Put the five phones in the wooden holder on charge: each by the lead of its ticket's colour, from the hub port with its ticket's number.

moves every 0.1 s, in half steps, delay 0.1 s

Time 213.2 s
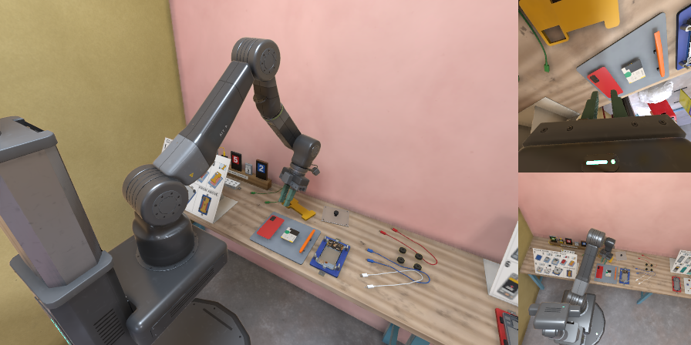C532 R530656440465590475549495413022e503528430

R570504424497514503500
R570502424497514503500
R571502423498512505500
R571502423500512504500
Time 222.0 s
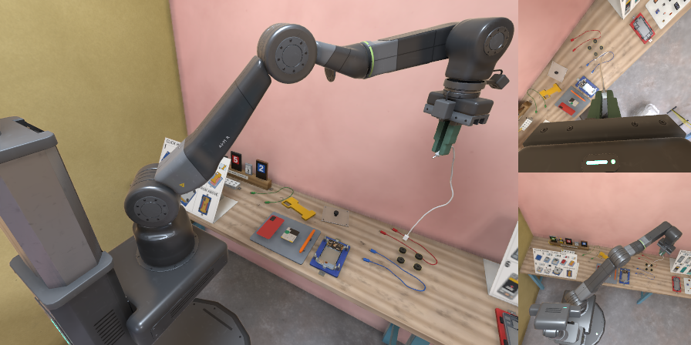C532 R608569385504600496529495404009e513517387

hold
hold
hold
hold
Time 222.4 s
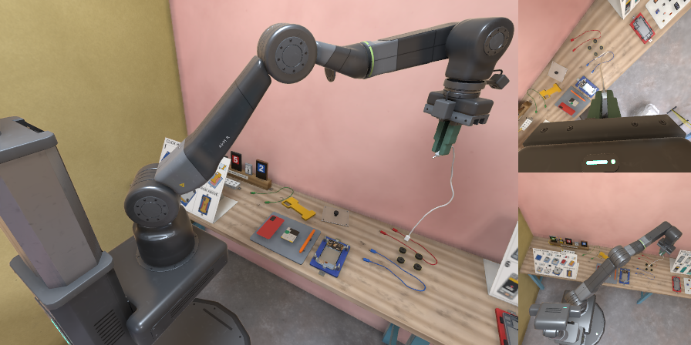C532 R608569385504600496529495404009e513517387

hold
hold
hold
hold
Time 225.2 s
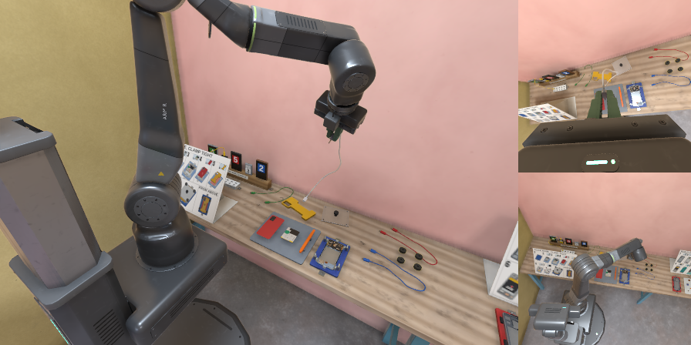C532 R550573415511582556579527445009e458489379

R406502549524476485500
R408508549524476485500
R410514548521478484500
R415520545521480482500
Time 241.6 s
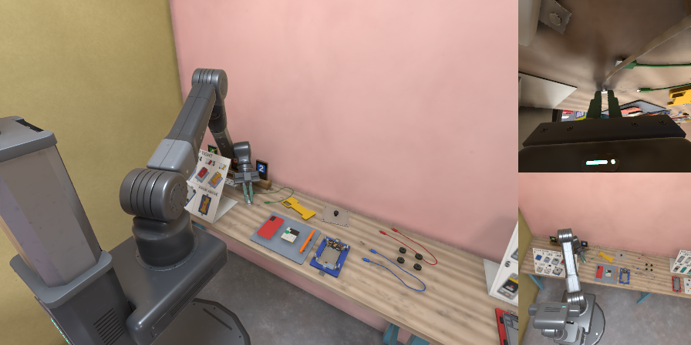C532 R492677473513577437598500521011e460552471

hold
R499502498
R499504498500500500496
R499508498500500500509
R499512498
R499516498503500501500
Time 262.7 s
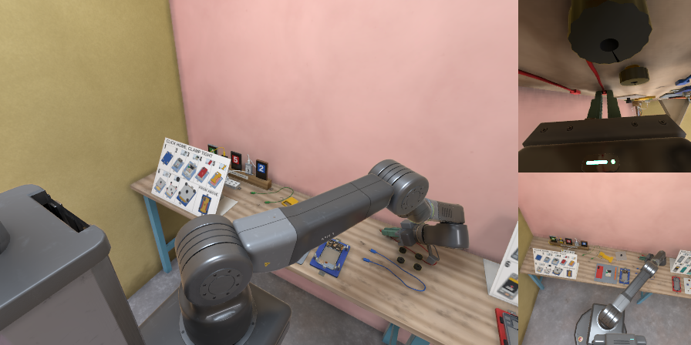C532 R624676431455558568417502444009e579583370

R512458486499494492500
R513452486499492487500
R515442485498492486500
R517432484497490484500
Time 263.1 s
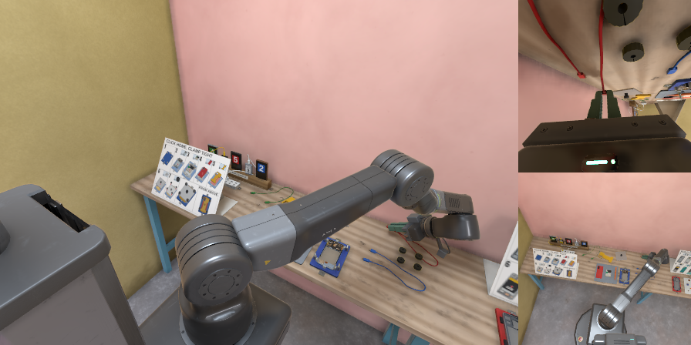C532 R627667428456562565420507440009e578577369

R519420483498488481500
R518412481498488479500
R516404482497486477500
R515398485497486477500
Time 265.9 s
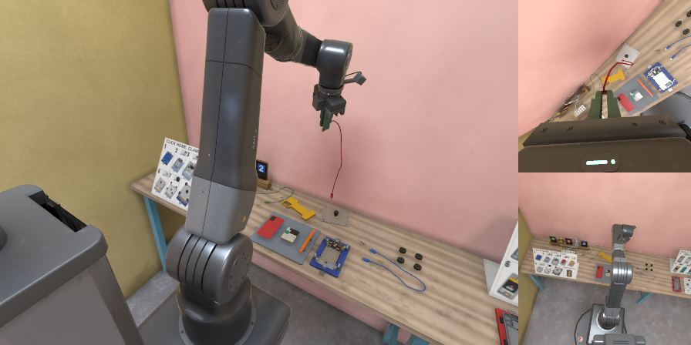C532 R552578448510593535535530411009e496492358

R394498526499480483500
R394498526501480482500
R396500526502478484500
R396502526502478484500
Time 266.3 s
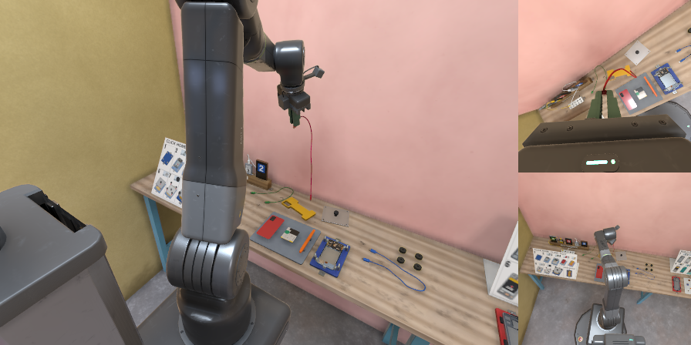C532 R528578454517591537552523418009e486490354

R398508527501478482500
R402514525500476480500
R410518524501476482500
R416518521502478484500
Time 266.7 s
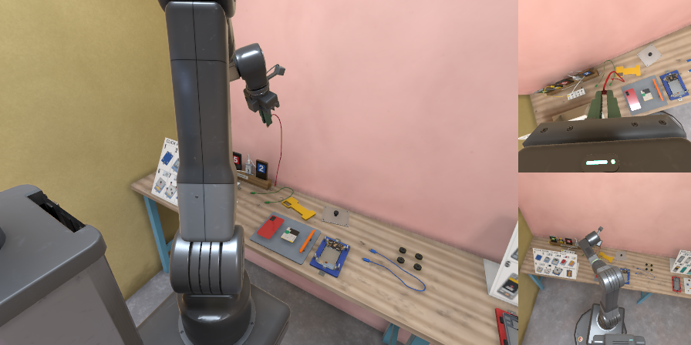C532 R506581460524588541568515429009e480490354

R427518517502482484500
R435518515503482486500
R445520513502484488500
R455520513502486488500
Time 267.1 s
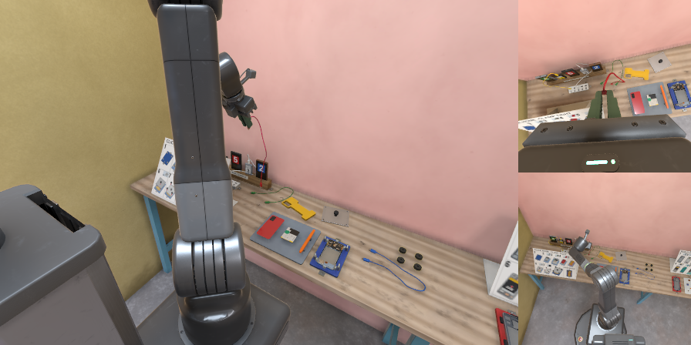C532 R489586465528584546580506440009e474492358

R466518508500488491500
R476516504499492494500
R484514503500494496500
R492510501500496496500
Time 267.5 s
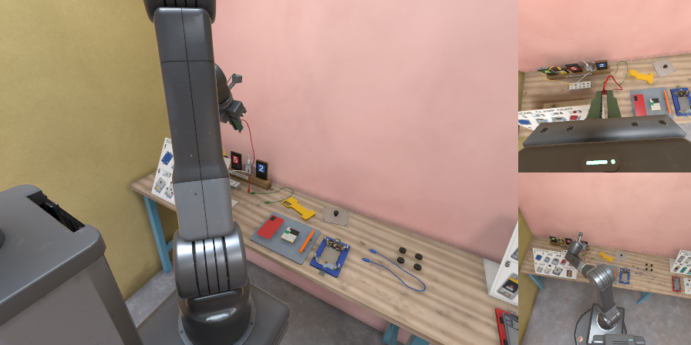C532 R483589467530583548584501445009e472492361

R497504499501498497500
hold
hold
hold
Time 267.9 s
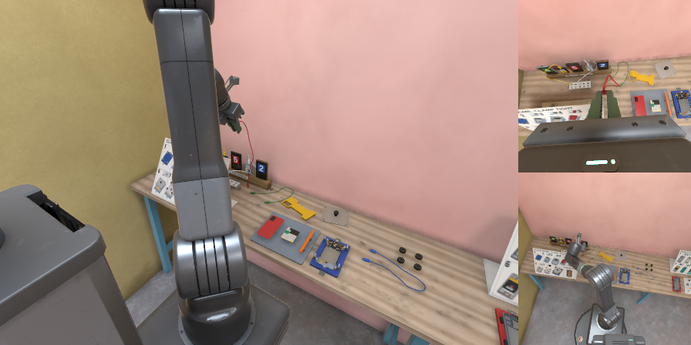C532 R482590467530582548585500447009e471493362

hold
hold
R504498498
R506498498
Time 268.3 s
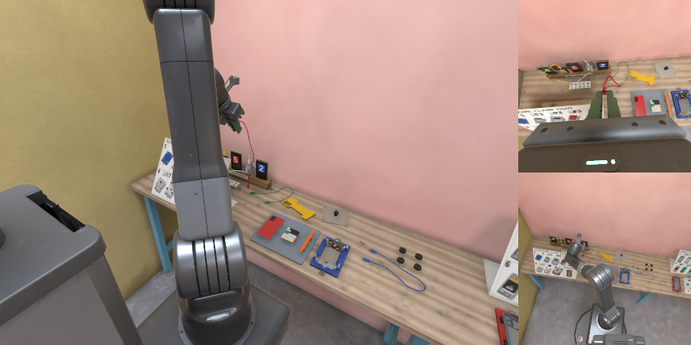C532 R482590467530582548585500447009e471493362

hold
R501500497
hold
hold
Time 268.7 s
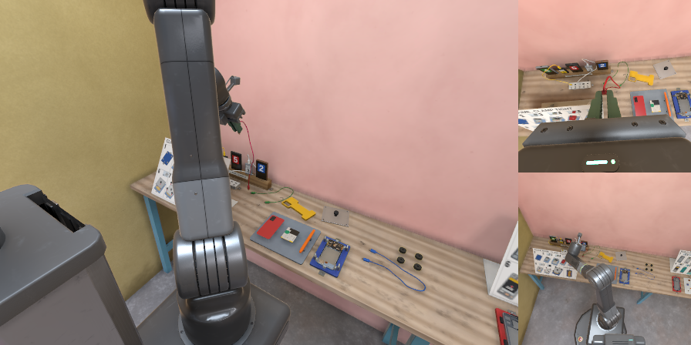C532 R482590467530582548585500447009e472493362

hold
R503508501
R503518507498500501500
R502532521
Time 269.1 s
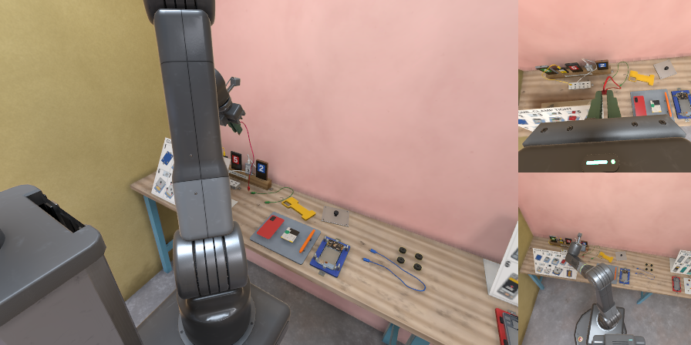C532 R483592467530582548585500447009e471493363

R504544533498500501500
R502556549496500500500
R499562564
R496560576
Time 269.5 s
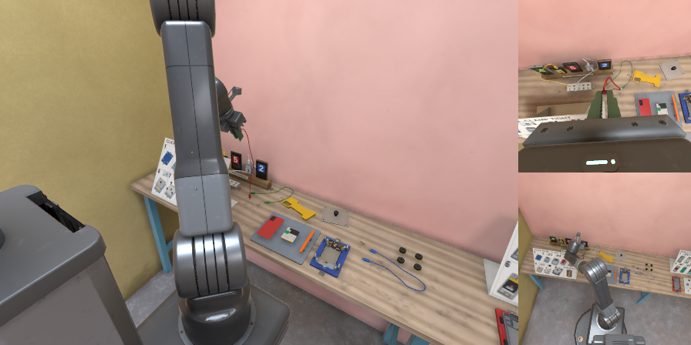C532 R483603477530584546584499446009e470498374

R495554583
R492548586
R491546589503500501500
R489544590
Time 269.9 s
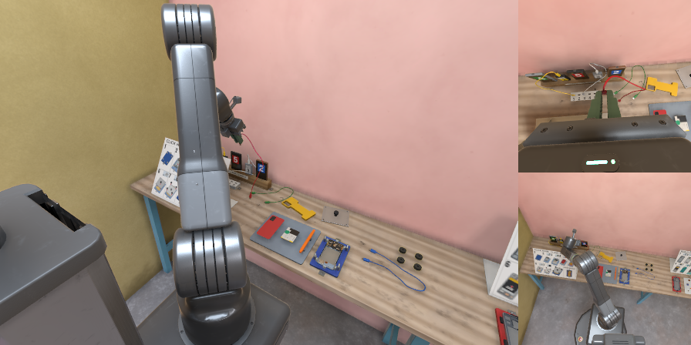C532 R481616498530584546584499446009e466514397

R488546588504500500500
R486548583
R481548578504500498500
R479546568
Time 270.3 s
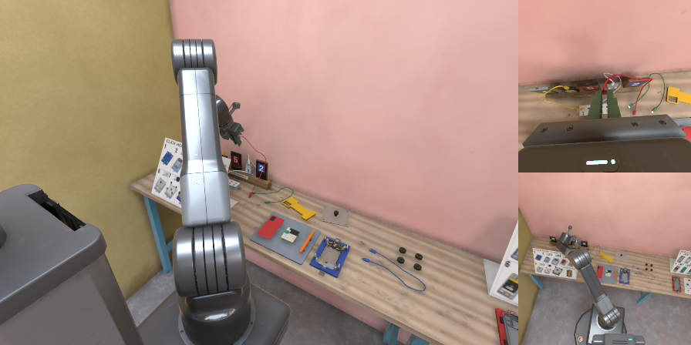C532 R477628517531583547584499446009e463530412

R480546554
R484538538503498501500
R489528524
R494516511
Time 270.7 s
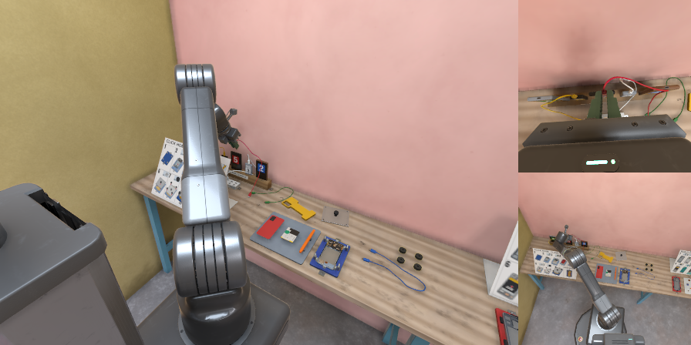C532 R474637527530582548585500447009e460542420

R495510504
hold
hold
hold
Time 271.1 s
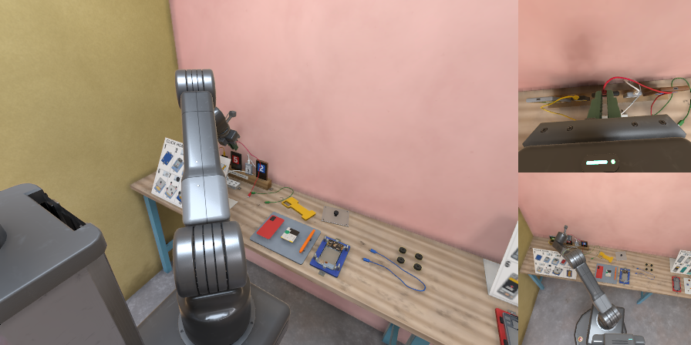C532 R473638528530582548585500447009e460544420

hold
hold
hold
hold
hold
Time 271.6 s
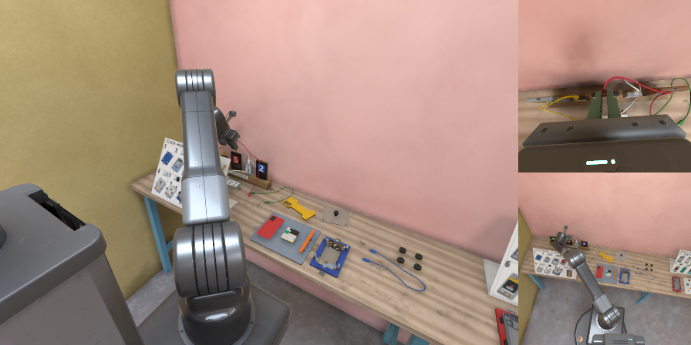C532 R473638528530582548585500447009e460544420

R501500497
R501504497
R501510497
R501512497
R501514497498500501500
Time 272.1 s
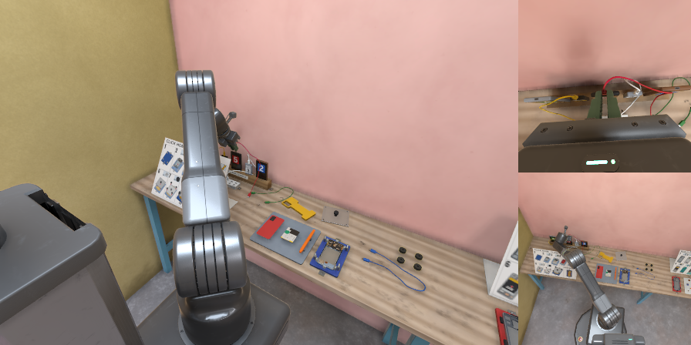C532 R473640528530582548585500447009e460545421

R501514497
R501512497
hold
R498510496
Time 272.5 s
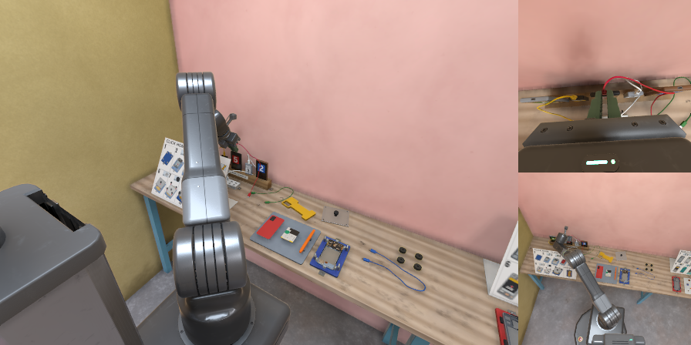C532 R473641528530582548585500447009e460546422

hold
hold
R501512497496500502500
R501516497
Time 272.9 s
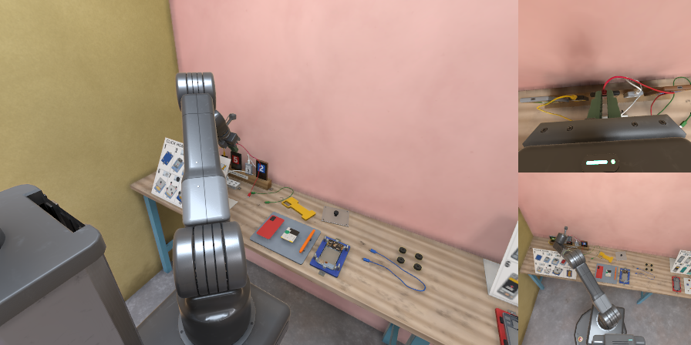C532 R473641528531582548585499447009e460546422

R501522497495500504500
R500528496
R500532496493500503500
R500534496
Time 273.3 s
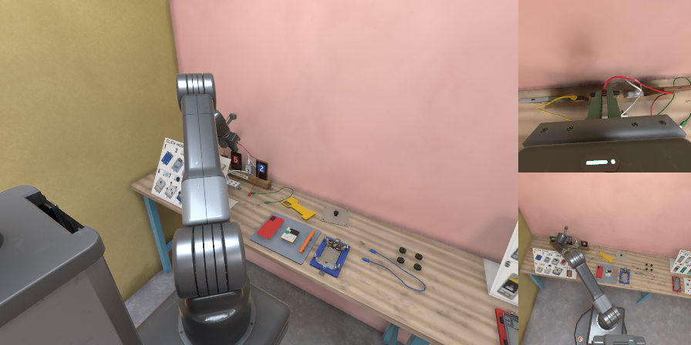C532 R473641528531582548585500447009e460547422

hold
hold
R501524497495500504500
R501514497496500502500
R501502497500500500500
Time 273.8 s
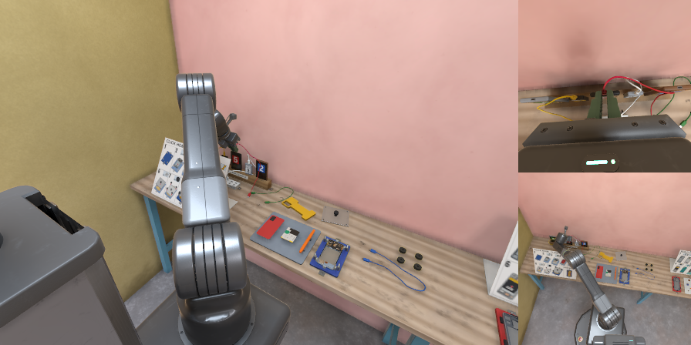C532 R473641528530583547584500446009e460547422

R500492496502500499500
R501490497
hold
hold
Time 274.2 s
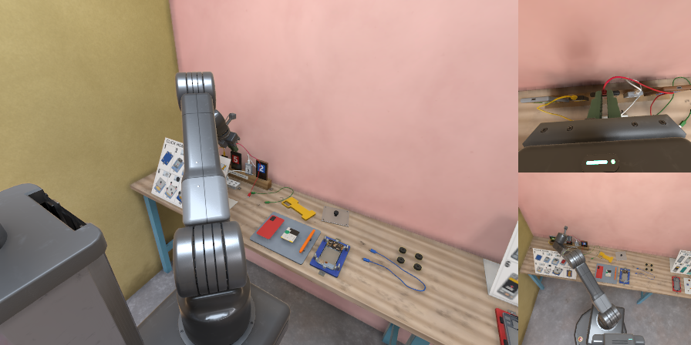C532 R473641528531582548584499446009e460545421

hold
hold
R499500498
R501502497500500500510
hold
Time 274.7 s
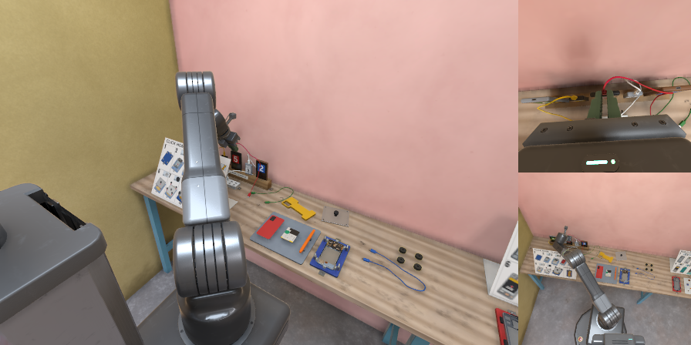C532 R473641528531582548584499446009e460545421

hold
hold
R498498496
R497496493498500501500
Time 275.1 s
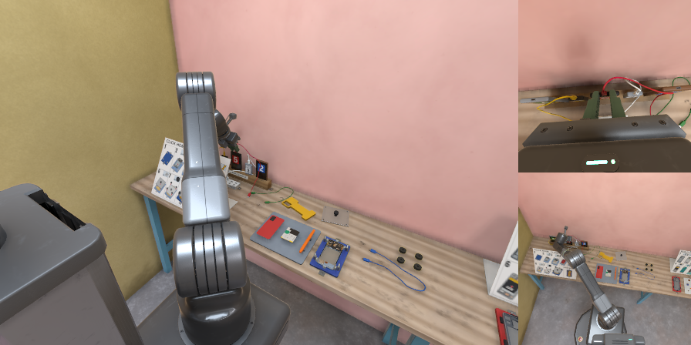C532 R473641528531582548584499446019e460545421

R494490487497500503500
R489478481493500505500
R484468474488500507500
R480456469485500511500
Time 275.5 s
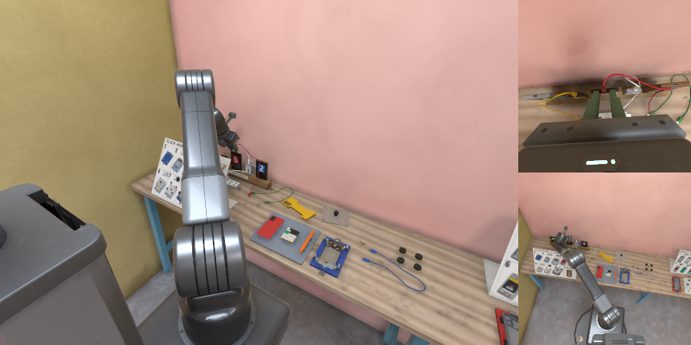C532 R471638525529585544584499446019e459541419

R481446467481500512500
R482438469481500512500
R485440471482500510500
R489454481486500508500
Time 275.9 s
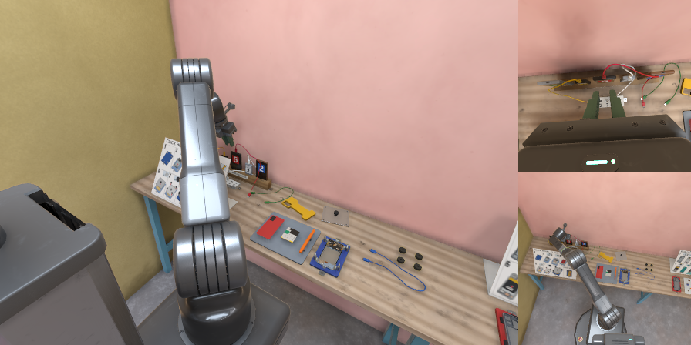C532 R468628519522592534585500447019e459536416

R493468488490500507500
R499486492
hold
hold
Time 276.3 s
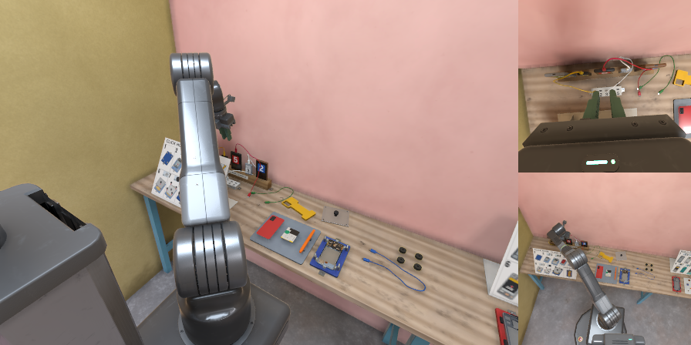C532 R466621516517595527585500447019e460533414

R501498497
R503496497500500500506
R510490489498498501500
R521482478496496502500
R539474459494494502500
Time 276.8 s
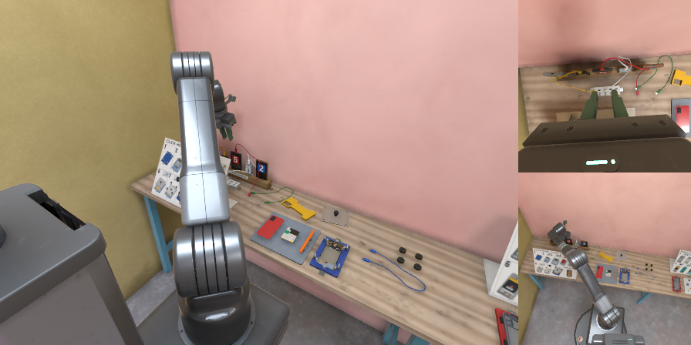C532 R467620515517595526585499448025e461533414

R558474442491490504500
R573486431489490505500
R577500425489490505500
R579510425488490503500
